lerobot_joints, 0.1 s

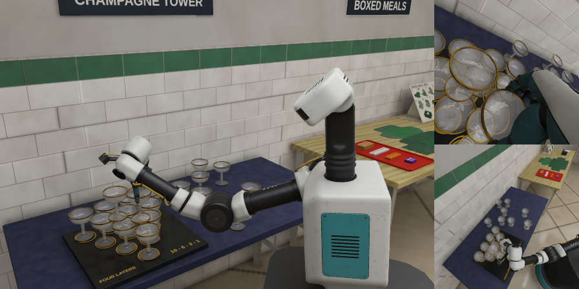R joints 68 -8 59 -40 -102 55, 665 -250 241, 0 0 -100, 45 -89 0, 79, tips 15 0 124, 21 95 126, 4 95 125, -12 90 122, -28 91 109. Torso joints 261. Base. Camera 96 794 825, 25 -91 -33, -97 -26 0
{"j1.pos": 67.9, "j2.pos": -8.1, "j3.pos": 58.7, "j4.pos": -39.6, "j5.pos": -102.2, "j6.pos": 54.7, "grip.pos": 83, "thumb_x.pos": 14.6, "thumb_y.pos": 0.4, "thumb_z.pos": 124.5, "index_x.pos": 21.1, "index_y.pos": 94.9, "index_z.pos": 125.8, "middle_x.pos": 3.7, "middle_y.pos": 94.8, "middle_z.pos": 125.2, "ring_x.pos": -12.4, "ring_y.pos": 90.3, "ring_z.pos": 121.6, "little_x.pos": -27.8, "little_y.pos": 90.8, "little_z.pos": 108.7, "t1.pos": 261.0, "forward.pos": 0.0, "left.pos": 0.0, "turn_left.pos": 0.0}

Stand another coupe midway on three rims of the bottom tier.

{"j1.pos": 66.8, "j2.pos": -8.4, "j3.pos": 58.5, "j4.pos": -39.7, "j5.pos": -101.3, "j6.pos": 55.5, "grip.pos": 67, "thumb_x.pos": 15.1, "thumb_y.pos": 21.0, "thumb_z.pos": 125.0, "index_x.pos": 20.1, "index_y.pos": 84.3, "index_z.pos": 126.8, "middle_x.pos": 3.9, "middle_y.pos": 86.8, "middle_z.pos": 125.2, "ring_x.pos": -12.5, "ring_y.pos": 87.1, "ring_z.pos": 121.7, "little_x.pos": -27.8, "little_y.pos": 90.9, "little_z.pos": 108.9, "t1.pos": 261.0, "forward.pos": 0.0, "left.pos": 0.0, "turn_left.pos": 0.0}
